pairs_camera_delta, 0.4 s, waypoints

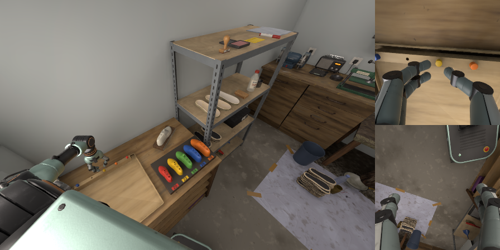R 309 559 493, 10 71 69, -87 -28 41, 126, tips 0 -75 146, 12 74 147, -12 74 147. L -534 258 819, -7 74 67, 77 -38 50, 21, tips 0 20 145, 12 -19 146, -12 -19 147. Base. Camera 1680, 0 -70 -72

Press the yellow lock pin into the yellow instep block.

R: position x=+0 y=+0 z=+0 rotation rx=+0.0 ry=+0.0 rz=+0.0 index index_x=+0 index_y=+0 index_z=+0 middle middle_x=+0 middle_y=+0 middle_z=+0 | L: position x=+0 y=+19 z=+20 grip=+1 thumb thumb_x=+0 thumb_y=-1 thumb_z=+0 index index_x=+0 index_y=+0 index_z=+0 middle middle_x=+0 middle_y=-1 middle_z=+0
